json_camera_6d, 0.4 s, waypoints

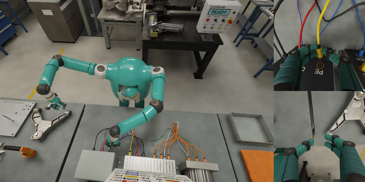R -588 130 1023, 1 60 80, -100 -7 6, 27, tips 0 -22 145, 12 22 146, -12 21 147. L -180 398 975, -21 65 73, 97 25 5, 10, tips 0 14 145, 12 -13 146, -12 -13 147. Base. Camera 1972, 0 -60 -80
{"right": {"position": [-0.588, 0.130, 1.023], "rotation": [-0.090, 0.801, -0.592, -0.996, -0.068, 0.058], "gripper": 0.027, "thumb": [0.000, -0.022, 0.145], "index": [0.012, 0.022, 0.146], "middle": [-0.012, 0.021, 0.147]}, "left": {"position": [-0.180, 0.398, 0.975], "rotation": [0.154, -0.720, 0.677, 0.966, 0.253, 0.050], "gripper": 0.010, "thumb": [0.000, 0.014, 0.145], "index": [0.012, -0.013, 0.146], "middle": [-0.012, -0.013, 0.147]}, "base": [0.000, 0.000, 0.000]}

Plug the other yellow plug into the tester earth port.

{"right": {"position": [-0.587, 0.130, 1.023], "rotation": [-0.090, 0.801, -0.592, -0.996, -0.068, 0.058], "gripper": 0.026, "thumb": [0.000, -0.022, 0.145], "index": [0.012, 0.022, 0.146], "middle": [-0.012, 0.021, 0.146]}, "left": {"position": [-0.179, 0.402, 0.971], "rotation": [0.223, -0.731, 0.645, 0.951, 0.308, 0.020], "gripper": 0.000, "thumb": [0.000, -0.001, 0.139], "index": [0.012, -0.001, 0.142], "middle": [-0.012, 0.002, 0.142]}, "base": [0.000, 0.000, 0.000]}
